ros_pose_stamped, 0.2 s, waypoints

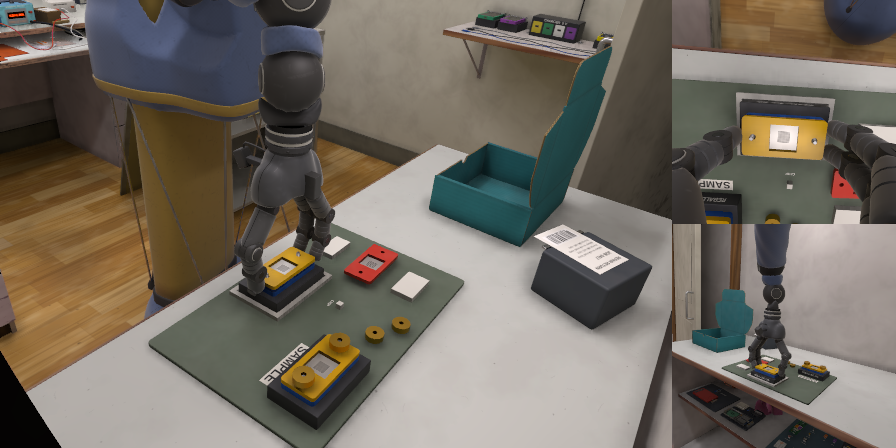R 528 -576 51, -1 0 -100, 15 99 0, 93, tips 0 -58 177, 15 57 178, -15 56 178. Base. Camera 844 -1120 498, -35 78 -52, 89 44 8
pose: {position: {x: 0.5275, y: -0.5756, z: 0.0510}, orientation: {x: -0.074, y: -0.997, z: 0.002, w: 0.003}}
gripper: {position: 0.0925}
thumb: {thumb_x: 0.0000, thumb_y: -0.0584, thumb_z: 0.1767}
index: {index_x: 0.0152, index_y: 0.0567, index_z: 0.1777}
middle: {middle_x: -0.0152, middle_y: 0.0564, middle_z: 0.1779}
base: {forward: 0.0000, left: 0.0000, turn_left: 0.000}

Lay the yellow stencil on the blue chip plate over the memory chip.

pose: {position: {x: 0.5274, y: -0.5759, z: 0.0608}, orientation: {x: -0.074, y: -0.997, z: 0.002, w: 0.002}}
gripper: {position: 0.0976}
thumb: {thumb_x: 0.0000, thumb_y: -0.0602, thumb_z: 0.1767}
index: {index_x: 0.0152, index_y: 0.0588, index_z: 0.1777}
middle: {middle_x: -0.0152, middle_y: 0.0584, middle_z: 0.1779}
